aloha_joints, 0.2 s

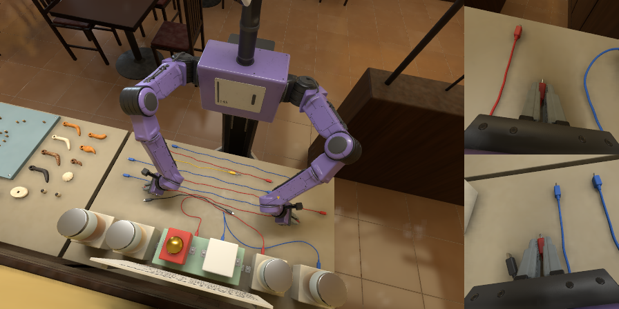R joints 113 9 16 97 -67 -74 -1, 488 -338 20, 7 -70 -71, -100 -10 0, 12. L joints 103 30 35 96 -74 -97 7, 484 356 20, 1 71 -71, 100 -1 0, 12. Torso joints 814. Base. Camera 745 72 993, -47 -6 -88, -21 98 5
[1.804, 0.524, 0.605, 1.671, -1.298, -1.697, 0.117, 0.13, 1.967, 0.164, 0.283, 1.694, -1.170, -1.292, -0.014, 0.13, 0.814, 0.000, 0.000, 0.000]

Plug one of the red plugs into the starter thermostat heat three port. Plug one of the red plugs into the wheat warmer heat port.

[1.853, 0.510, 0.611, 1.717, -1.264, -1.727, 0.127, 0.00, 2.023, 0.158, 0.291, 1.747, -1.164, -1.301, -0.017, 0.00, 0.814, 0.000, 0.000, 0.000]
